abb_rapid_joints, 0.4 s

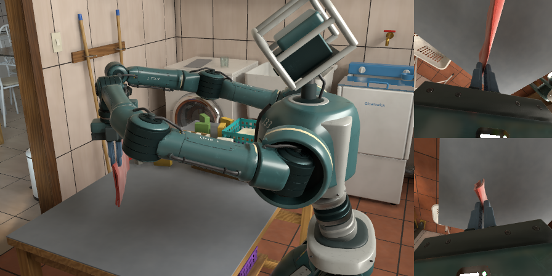R joints 102 4 -86 41 -86 102 108, 596 -62 222, 0 -1 -100, -94 -35 0, 6. L joints 108 22 -95 74 -75 97 -17, 529 107 220, 0 1 -100, -93 -36 0, 6. Torso joints 348. Base. Camera -18 1074 693, 26 -90 -35, -96 -28 -1
T_ROB_R: MoveAbsJ [101.8,3.5,-86.3,41.4,-85.9,101.9,107.9], vmax, fine, tool0;
T_ROB_R: g_MoveTo 6.0;
T_ROB_L: MoveAbsJ [107.6,22.4,-94.7,74.5,-75.2,96.5,-16.6], vmax, fine, tool0;
T_ROB_L: g_MoveTo 6.1;
Set_torso [347.7];
Set_base [0.0,0.0,0.0];

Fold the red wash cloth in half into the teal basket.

T_ROB_R: MoveAbsJ [102.4,5.4,-86.1,41.4,-85.9,102.6,95.7], vmax, fine, tool0;
T_ROB_R: g_MoveTo 7.1;
T_ROB_L: MoveAbsJ [110.1,20.3,-95.6,78.5,-71.6,95.4,-0.2], vmax, fine, tool0;
T_ROB_L: g_MoveTo 7.3;
